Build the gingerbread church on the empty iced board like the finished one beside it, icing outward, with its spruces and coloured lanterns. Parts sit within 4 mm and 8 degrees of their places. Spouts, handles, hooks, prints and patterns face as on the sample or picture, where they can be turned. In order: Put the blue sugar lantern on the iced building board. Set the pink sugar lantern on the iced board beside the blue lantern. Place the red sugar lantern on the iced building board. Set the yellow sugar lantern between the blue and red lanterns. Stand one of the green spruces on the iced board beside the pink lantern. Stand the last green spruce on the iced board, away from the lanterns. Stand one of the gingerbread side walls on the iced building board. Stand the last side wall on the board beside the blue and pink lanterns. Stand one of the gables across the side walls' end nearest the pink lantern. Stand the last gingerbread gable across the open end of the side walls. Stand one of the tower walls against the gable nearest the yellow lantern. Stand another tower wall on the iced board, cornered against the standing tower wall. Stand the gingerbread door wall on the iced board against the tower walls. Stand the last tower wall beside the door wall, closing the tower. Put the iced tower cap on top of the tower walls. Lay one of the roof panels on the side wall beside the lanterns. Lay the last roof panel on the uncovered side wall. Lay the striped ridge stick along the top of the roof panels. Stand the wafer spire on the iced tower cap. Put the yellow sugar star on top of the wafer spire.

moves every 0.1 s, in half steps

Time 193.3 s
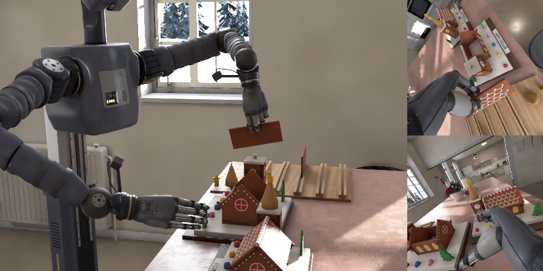C514 R488618551557544569582480446096t515488623i521606624m504606625r487607622l472604602e374562534 L539588658520590539495461592001t515462624i524447625m506446625r490458556l478458551e522520739

L463468399513430499500e518440358
L469472388510432505500
L479476384507434510500
L491482385504432513500
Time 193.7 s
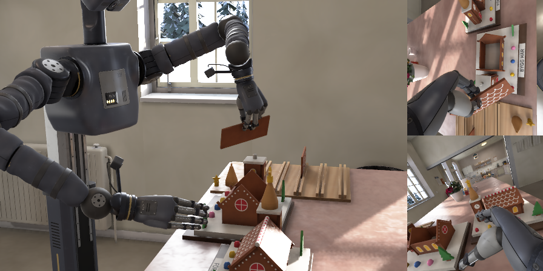C514 R488618551557544569582480446096t515488623i521606624m504606625r487607622l472604602e374562534 L532582635493586550453453574001t515462624i524447625m506446625r490458556l478458551e525511708

L500490392499430517500e488504382
L505498401495430518500e487514402
L509512417492432515500e490524423
L505530431491438514500
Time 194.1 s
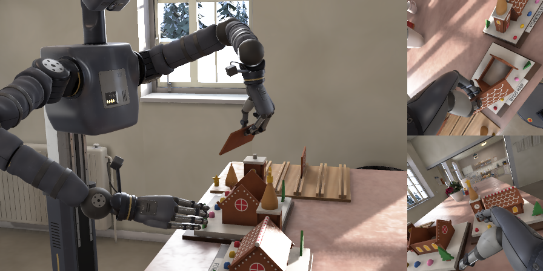C514 R488618551557544569582480446096t515488623i521606624m504606625r487607622l472604602e374562534 L531582612459584536428446543001t515462624i524447625m506446625r490458556l478458551e522514685

L498552450491450511500
L490570468493464507500
L482586486496478504500
L475592499497488503500e507536493
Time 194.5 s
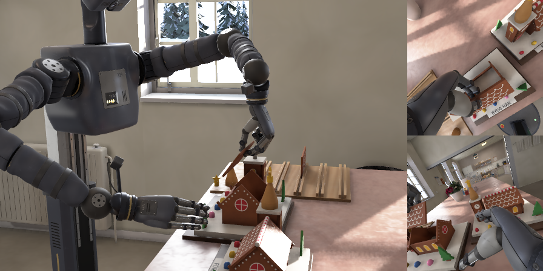C514 R488618551557544569582480446096t515488623i521606624m504606625r487607622l472604602e374562534 L529594604446582518422443525001t515462624i524447625m506446625r490458556l478458551e523523679

L477576504e504526496
L483552505e503518497
L491526502
L497508503
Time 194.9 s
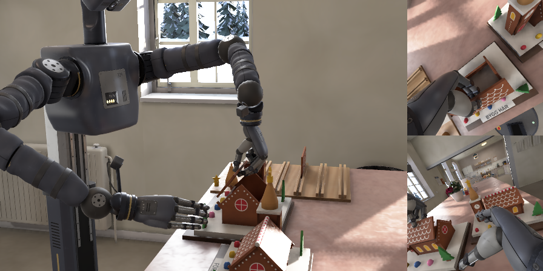C514 R488618551557544569582480446096t515488623i521606624m504606625r487607622l472604602e374562534 L525609604445582516421442523001t515462624i524447625m506446625r490458556l478458551e524528678

hold
hold
L506506500504498504500
L510514499505498509500
